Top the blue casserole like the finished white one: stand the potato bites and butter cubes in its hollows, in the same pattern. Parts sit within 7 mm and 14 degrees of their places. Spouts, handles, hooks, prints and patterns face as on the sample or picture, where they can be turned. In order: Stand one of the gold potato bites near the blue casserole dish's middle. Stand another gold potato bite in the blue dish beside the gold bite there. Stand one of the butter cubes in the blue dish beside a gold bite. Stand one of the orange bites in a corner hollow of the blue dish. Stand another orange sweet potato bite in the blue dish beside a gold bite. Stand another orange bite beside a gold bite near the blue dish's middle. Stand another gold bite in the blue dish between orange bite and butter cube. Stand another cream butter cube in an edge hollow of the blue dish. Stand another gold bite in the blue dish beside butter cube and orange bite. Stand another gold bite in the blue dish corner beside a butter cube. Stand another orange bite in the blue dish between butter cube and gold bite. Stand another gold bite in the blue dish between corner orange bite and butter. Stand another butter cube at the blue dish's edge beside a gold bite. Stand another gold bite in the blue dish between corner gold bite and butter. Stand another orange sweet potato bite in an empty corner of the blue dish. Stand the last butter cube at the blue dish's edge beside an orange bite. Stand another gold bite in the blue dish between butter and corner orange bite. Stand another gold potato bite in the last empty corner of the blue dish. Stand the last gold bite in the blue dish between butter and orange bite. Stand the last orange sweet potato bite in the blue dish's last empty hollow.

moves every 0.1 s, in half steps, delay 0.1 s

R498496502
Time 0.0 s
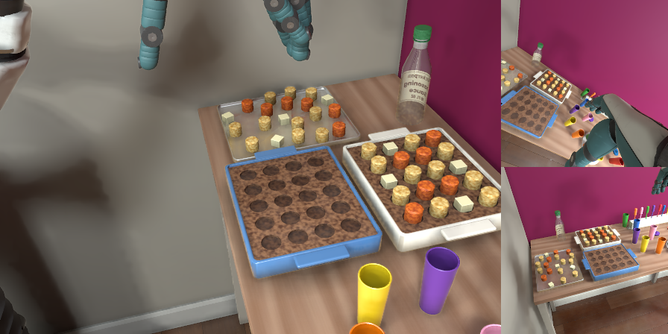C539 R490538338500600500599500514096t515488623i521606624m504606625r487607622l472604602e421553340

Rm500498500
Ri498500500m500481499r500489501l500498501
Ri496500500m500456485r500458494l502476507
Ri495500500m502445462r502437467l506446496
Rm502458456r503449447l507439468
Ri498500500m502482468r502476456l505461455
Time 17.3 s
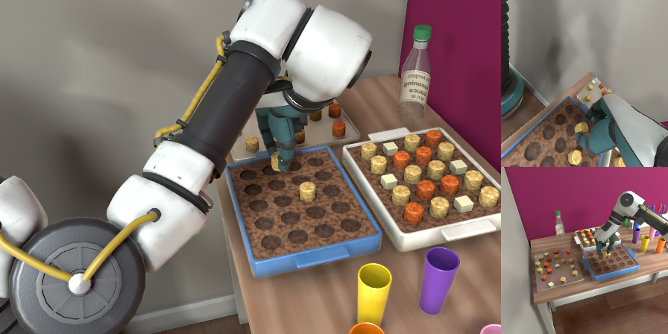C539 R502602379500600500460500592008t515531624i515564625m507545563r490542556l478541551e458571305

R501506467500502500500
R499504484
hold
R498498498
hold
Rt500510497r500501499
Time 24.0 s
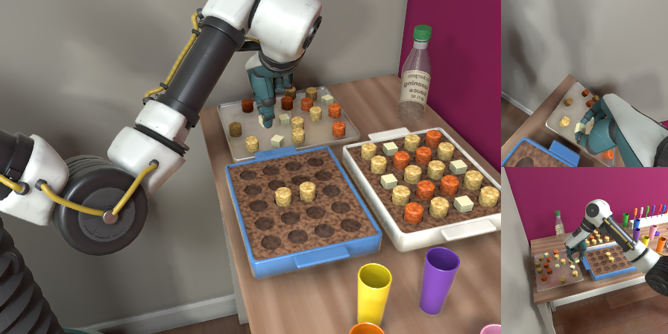C539 R500602409500600500480500598006t515533624i515561625m506544563r490542556l478542551e450583340

R557496410500512500500
R557496410500512500500
R557498410500512500500
R550500420500510500500
R541502432500508500500
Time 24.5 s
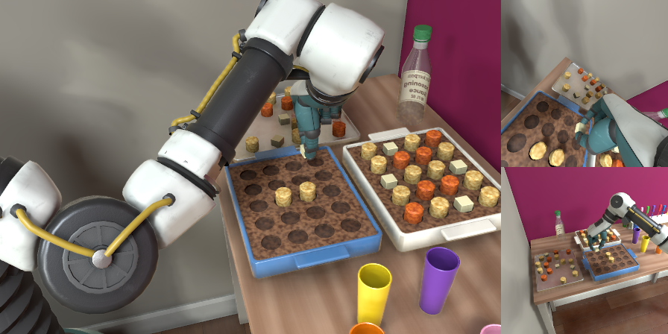C539 R514602388500600500490500599006t515533624i515561625m506545563r490542556l478542550e458576320

R528504451500506498500
R518506470500504498500
R509506484500504500500
R501502494500502500500
R498498498
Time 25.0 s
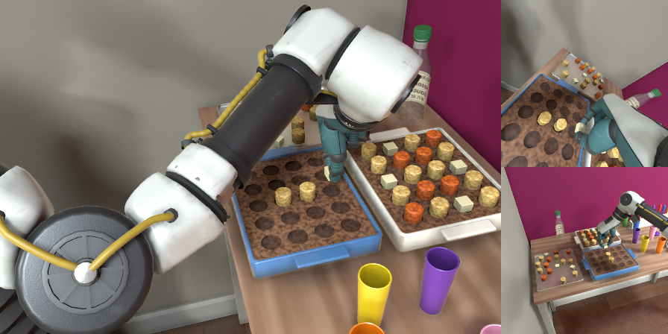C539 R520604378500600500494500600006t515533624i515561625m506545563r490542556l478542550e460570310

hold
hold
R496510501500502500500
R496522501500506500500
R498526500
R500520500
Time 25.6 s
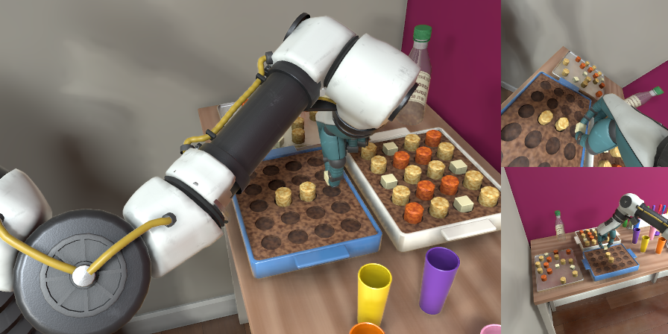C539 R520607378500600500496500600006t515533624i515561625m506545563r490542556l478542550e459572310

R498514500
R496506501
R496500501
hold
hold
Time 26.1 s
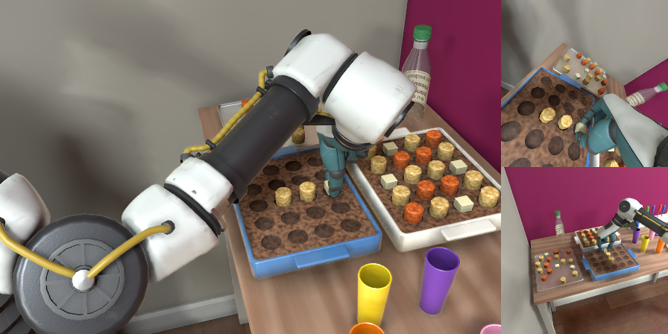C539 R520611378500600500497500600006t515533624i515561625m506545563r490542556l478542550e458573311

hold
R498498498t501505499i501495499
Rt501500500i500499500
R498494498t500498500i500502500
R498486500t500496500i500504500
R498474500t499497500
R499462504500502498500i500502500m500500501r500500501l500500501
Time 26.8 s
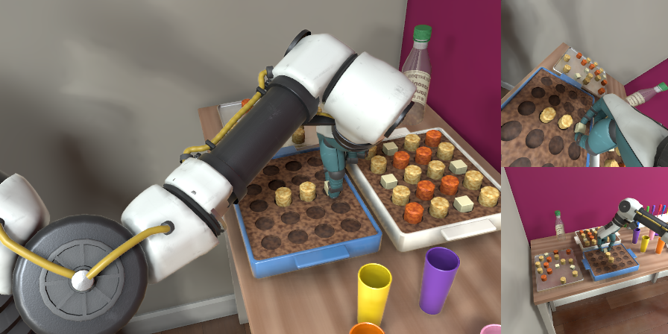C539 R520610378500600500497500600009t516530624i515564625m506545563r490542556l478542550e458573311

R502458526500506498500t500498500i500501500m500500502r500500503l500498504
R505464554500512500500t500496500i500503500m500498507r500499504l501498506
R512478585500516500500m500499505r500498507l500499503
R516488603500520500500r500500504l501498503
R516492613500520500500m500500502r499500504l501499503
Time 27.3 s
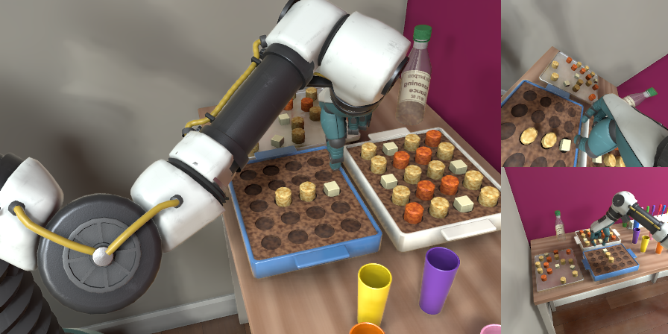C539 R522603388500600500504500600015t515525624i516568625m506543569r490541560l478540555e460574322

R514496616500522498500m500500502r500500502l501499503
R514498614500522498500m500500502r500500502
R516502613500522498500m500500502r500500501l500500502
R518506611500522498500m500500502r500499501
R515514607500520498500m500500502
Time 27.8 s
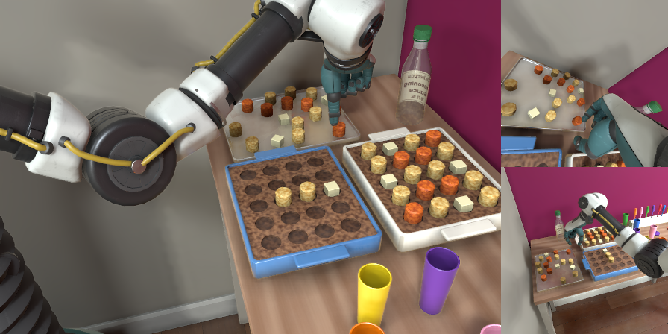C539 R527603417499600500523500597017t515525624i516569625m506543571r490541565l479539559e457572355

R511518592502518498500m500500502r500499501
R509522570502514498500
R506524540500510498500
R502520518500506498500m500501501
R499512504
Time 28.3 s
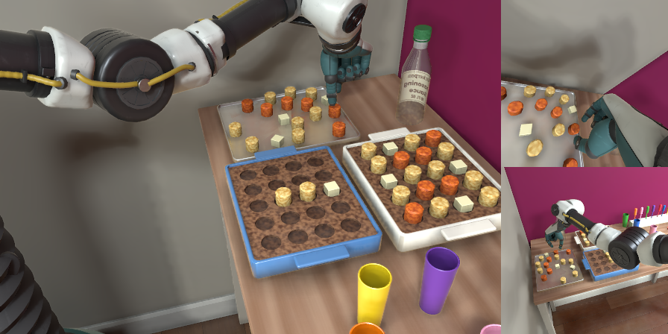C539 R530608439499600500536501593016t515525624i516569625m506543573r490540566l479539560e456559374

R496502501502502498500
hold
hold
R498496498
hold
hold
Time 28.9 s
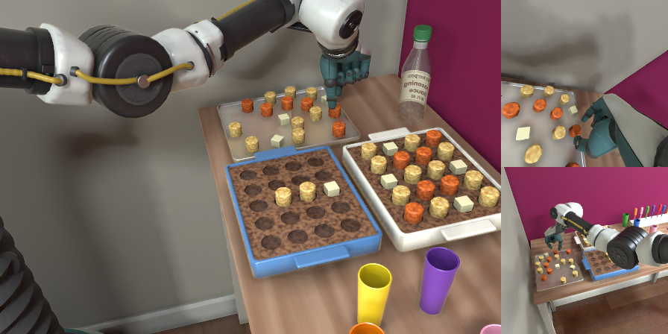C539 R531610439500600500538500593017t515525624i516569625m506544574r490540566l479539560e455559375

hold
R496508499
R494520499
R494522499
R496514499t500505500i500496500
R496508499t500509500
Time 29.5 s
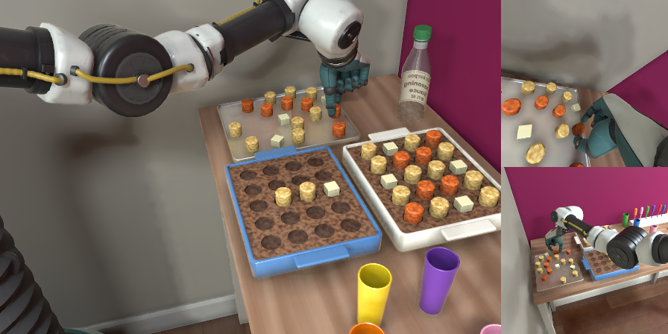C539 R531615439500600500538500593016t515525624i516568625m506544574r490540566l479539560e455559375

R496504499t500504500i500495500
Rt500504500i500495500
Rt500500499i500498500
R496498499498500500500t500506498i500495498m500500499r500500499l500500499
Rt501510497i501491497m500500497r500500497l501500497
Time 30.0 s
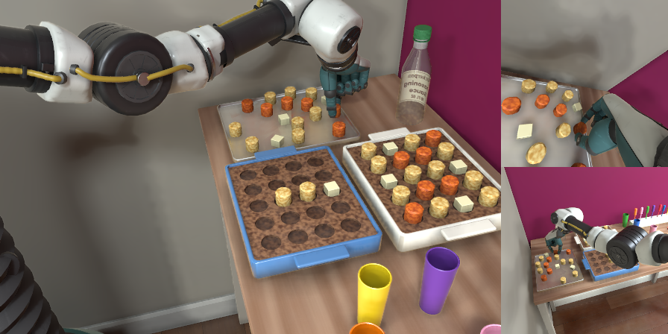C539 R531616439500600500538500593009t515530624i515564626m506544574r490540566l479539560e455558376

Rt501511497i501490497
Rm500500497r500500497l501501497
Rm500500497r500500497l501500497
Rm500500497r500500497
Rm500500497r500500497l500500498
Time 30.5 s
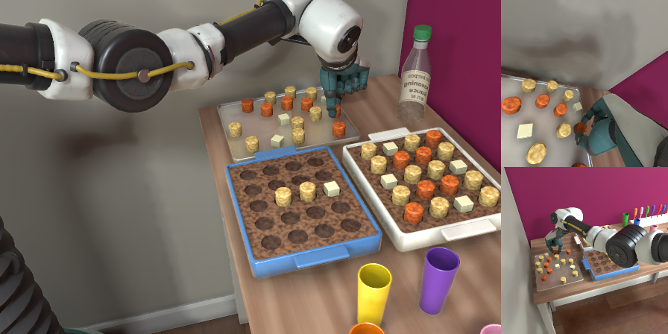C539 R530616439500600499538501593008t515531624i515564625m507544570r490540561l479539555e455558376

hold
Rm500500497r500501497l500500498
hold
Rm500500497l500501498
hold
R495490497m500501497r499501499
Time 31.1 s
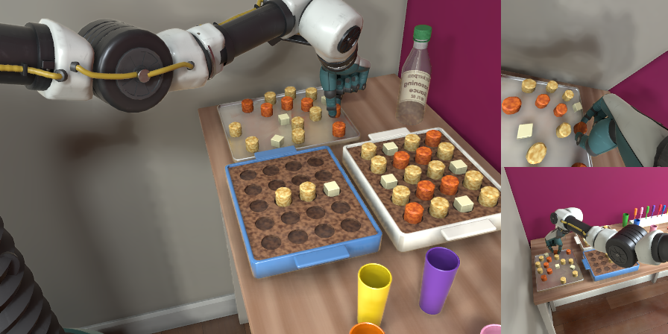C539 R530616439500600499538501593008t515531624i515564625m507544565r491541557l479540552e455558376

R495478497502500500500
R495460495l500501499
R494442491502502500500t500510498r500501499
R490440473500504500500
R480454447500506500500
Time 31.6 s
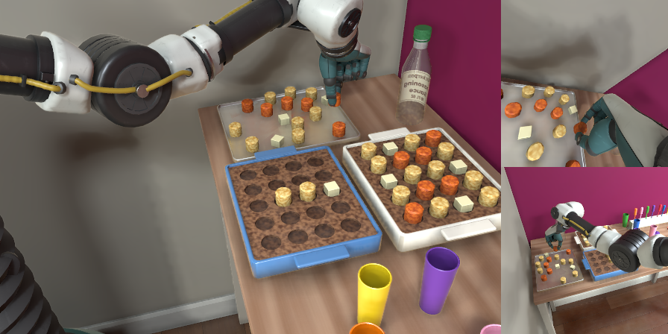C539 R530606437500600501539499592008t515531624i515564625m507545563r490542556l478541551e454563372

R476466427500508500500
R471476412500512500500
R467482401500512500500
R463490391498512502500
R464494391498512502500
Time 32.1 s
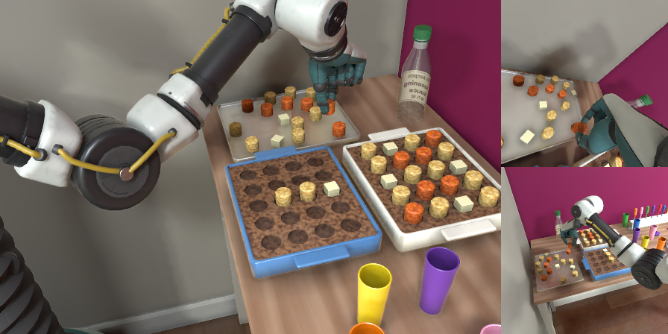C539 R523601417501600501547499588008t515531624i515564625m507545562r490542556l478541551e451578356

R467500405500510502500
R472504424500508500500
R481506449498506500500
R489508470498504502500
R493506487500502502500
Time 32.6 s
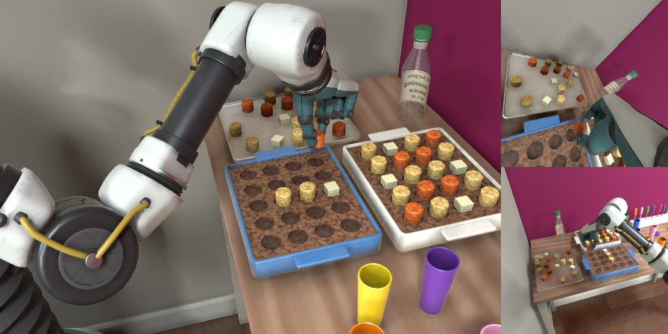C539 R517602397501600500553500584008t515531624i515564625m507545562r490542556l478541551e448585330

hold
hold
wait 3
R500496500
hold
R500496500
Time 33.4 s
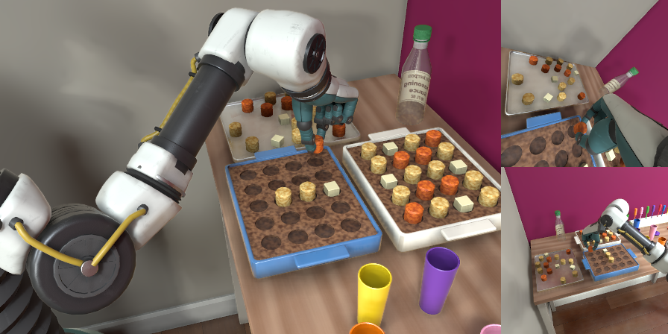C539 R517603396500600500554500584008t515531624i515564625m507545562r490542556l478541551e448585327

hold
hold
R498512500
R498524500500502498500
R496528501
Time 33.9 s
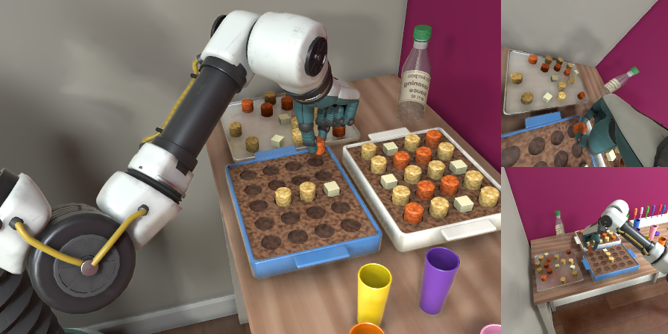C539 R517606396500600500554500584008t515531624i515564625m507545562r490542556l478541551e447586328

R496520501
R498514498
R498508498
hold
hold
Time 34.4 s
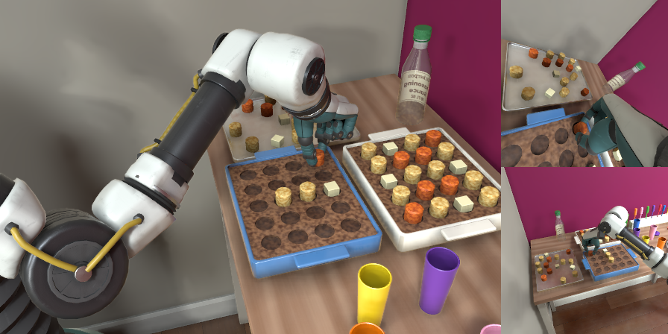C539 R517610396501600500555500584008t515531624i515564625m507545562r490542556l478541551e446587327

hold
Rt500505499i501495499
R497498503498500502500t500501500i500499500
R497494503t500498500i500502500
R498488500t500496500i500504500
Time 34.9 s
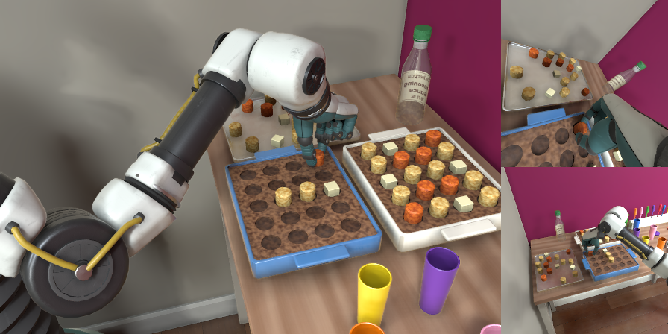C539 R517610396500600500555501584009t514531624i515565625m507545562r490542556l478541551e446587328

R498474498t500496500i500504500
R499462504t500496500m500500501
R498462531500504500500i500501500m500499505r500498503l501498502
R499468562500512500500m500498507r500498506l501498505
R499480590500516500500t501499500m500498508r500499505l500499504
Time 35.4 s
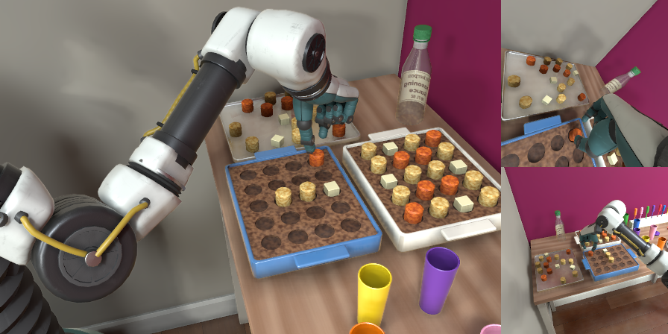C539 R517603402499600500558501582016t514526624i515569625m507544567r490540559l479540553e447586337

R500488606500520498500m499500506r500500503l500500503
R500496615500520498500m499501504r500500502l500500502
R500500616500520498500m500500502r500500502
R500506615500520498500m500500502r500500502l500500502
R499512611500520498500r500500502
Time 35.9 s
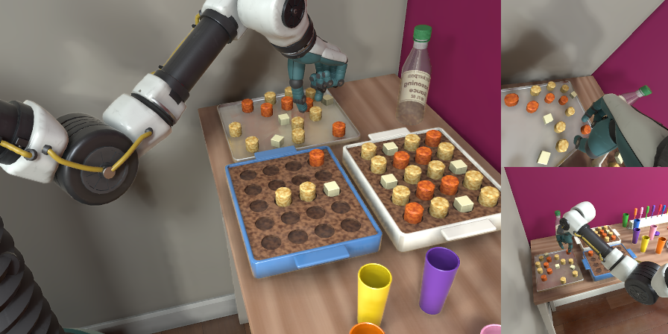C539 R518603431499600499571501570016t515525624i515569625m506543573r490540563l478539557e441579369

R499518592500518498500r500500502l501500502
R499524570502514498500r500500502
R498524539502510498500
R500520518502506498500l500500501
R499510504
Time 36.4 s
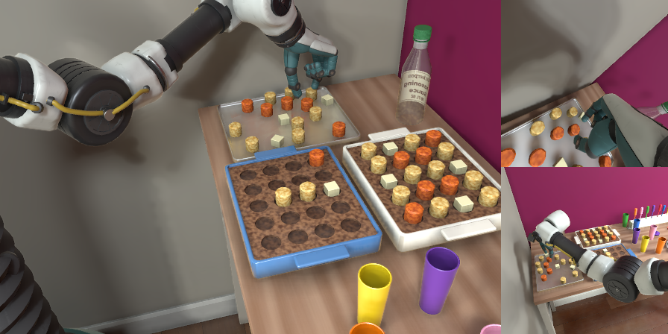C539 R518609447500600499578501562016t515525624i515569625m506543574r490540566l479539559e439572380

R498504500500502500500
hold
hold
hold
R498510498
R498522500502500500500
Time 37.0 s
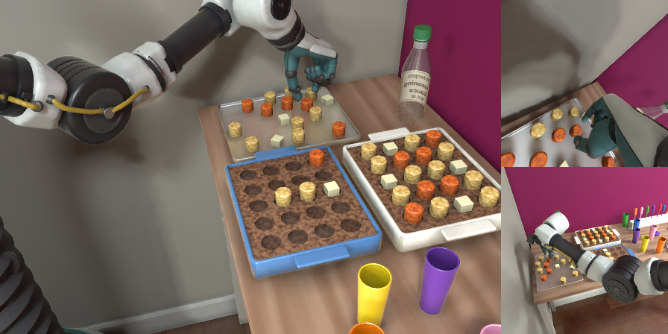C539 R518610447500600500579501561016t515525624i515569625m506543574r490540566l479539560e438571381

R498526498
R498518498t500505500i500495500
R498510498
R498504500i500495500
Rt500504500i500495500
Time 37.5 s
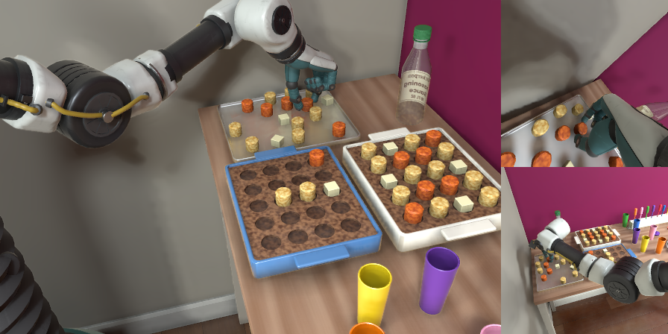C539 R518616447499600500579500561011t515528624i515566626m506543574r490540566l479539560e438572380

Rt500499500
Rt500504499i500495499l500500499
Rt500508497i501492497m500500497r500500497l500500497
Rt501512496i502490496l501500497
R498492498t501511497m500500497r500500497
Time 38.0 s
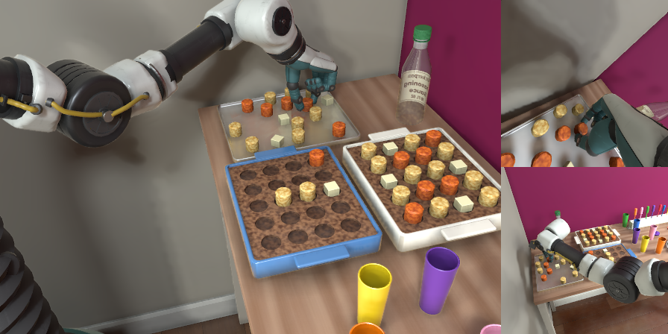C539 R518616447500600500579500561009t515529624i515563626m506543574r490540565l478539559e438572380

R498480498500500498500t501512497i501490497m500500497r500500497l501501498
R498464498m500500497l501501498
R495446497m500500497r500500497l500500498
R493440475500504500500i502489497m500500497r500500497l500500498
R489446439500508500500
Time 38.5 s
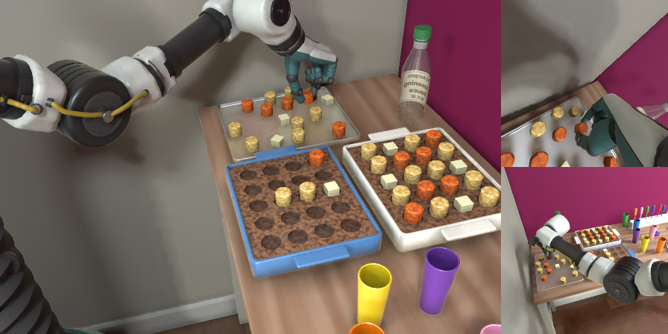C539 R518611447500600500579500561008t515531624i515563625m506544569r490540561l479540555e438572380

R487462409498510500500m500500497r500501497l500501498
R485472399500512500500
R484482397500512500500m500500497l500501498
R484490397498512500500
R484492397498512500500t502510498m500501498r499501499l500501499
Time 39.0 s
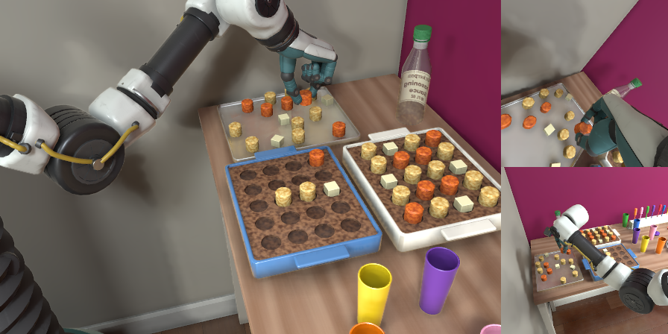C539 R515602426501600501584499554008t515531624i516563625m506544565r490541557l479541552e436584367

R484494395498512500500
R484496395500512502500
R484498395500512502500t502511497m500501500r500502499
R486500405500510500500
R487502421498508500500
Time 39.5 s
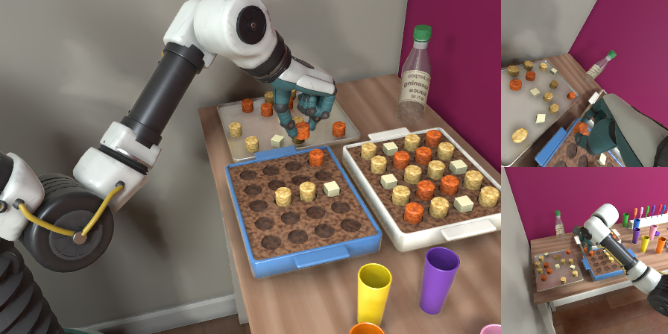C539 R511601399500600500590499545009t515530624i516563625m506545563r490542556l478542551e436592343

R490504445498506500500
R492508465500504500500
R496506482500502500500
hold
hold
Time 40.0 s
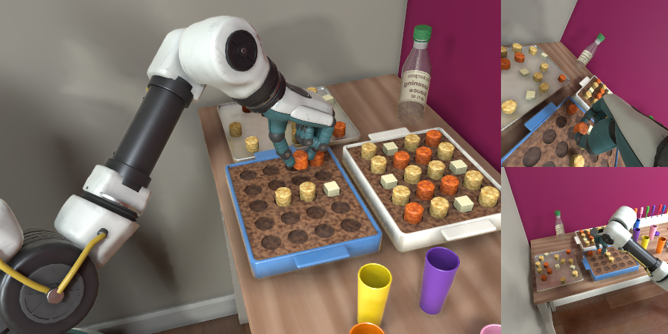C539 R510603385501600500592499540009t516530624i516563625m506545563r490543556l478542551e436593326

hold
R496512501500502500500
R496526499
R496530499500502502500
R498522500
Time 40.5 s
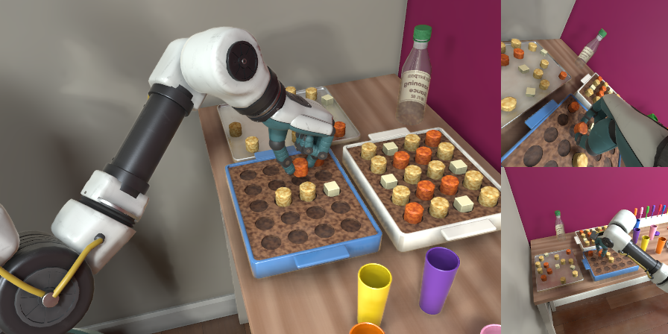C539 R509608385500600500592500539009t516530624i516563625m506545563r490543556l478542551e434594326

R498514500
R498508500
hold
hold
hold
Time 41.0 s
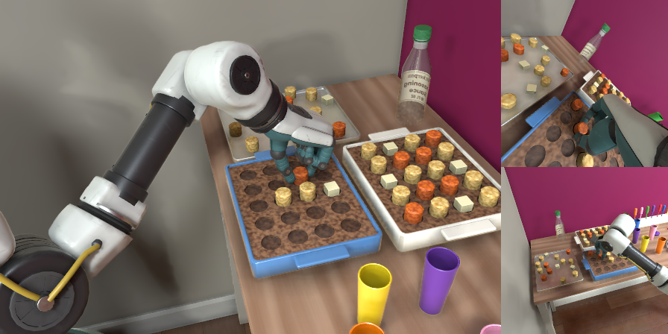C539 R510611385499600500592500539009t516530624i516563625m506545563r490543556l478542551e433595325

R496498501500500498500t501506499i501495499
R496498501500498498500t500501500i500499500
R496494499t500498500i500502500
R498488498t500496500i500504500
R498478500t500496500
R501466504
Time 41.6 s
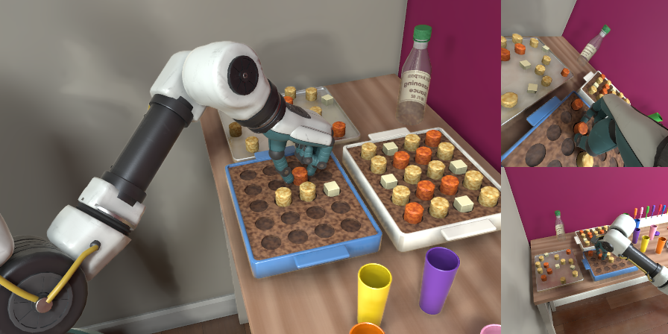C539 R509610385500600500592500540012t515528624i516565625m506545563r490543556l478542551e433595325

R509460521500496500500t500498500i500502500m500499505r500499502l500500503
R519462541500492500500t500496500i500504500m500499506r500498506l501498505
R530476565500488500500i499503500m500500506r500498504l500499503
R540488581500486500500i499502500m500500506r500498506l501498505
R546494590500484498500m500499505r500499505
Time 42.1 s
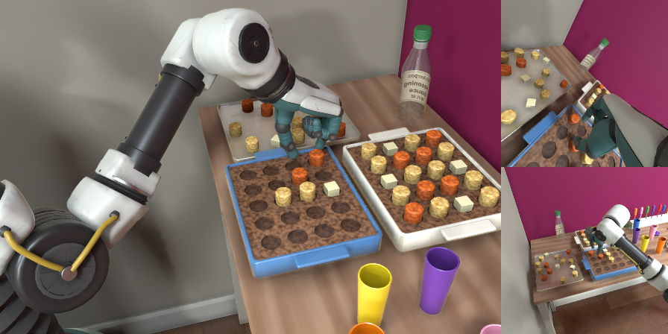C539 R515603395500600500589500545020t515523624i515571626m506545569r490541560l478540555e439591341

R545498588500484498500m500500502
R545506587500484498500m500500502l500500502
R543512585500484498500r500500501
R535520570500486498500r500500501
R525524552502490498500
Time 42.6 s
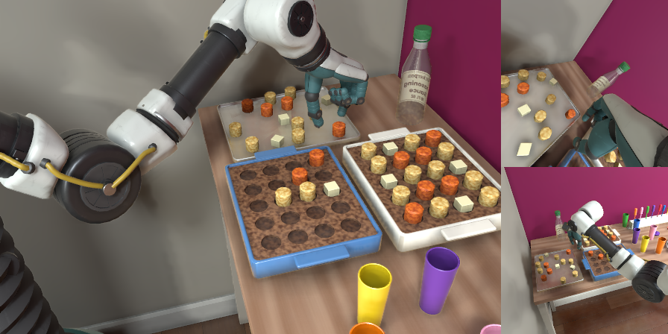C539 R526604416500600499582501557021t515522624i515571626m507544573r490540565l478539559e444582359

R514524528502494500500
R507520513502496500500
R501510504
hold
hold
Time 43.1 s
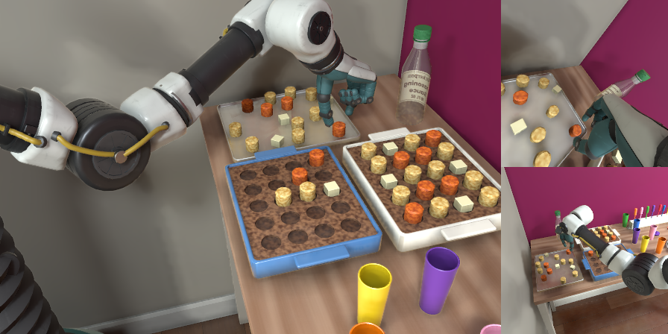C539 R530610423500600500579500562021t515522624i515571626m507544574r490540566l478539560e446578364

hold
R498508500
R498520500
R498522500
R498516500t500506500i500493500
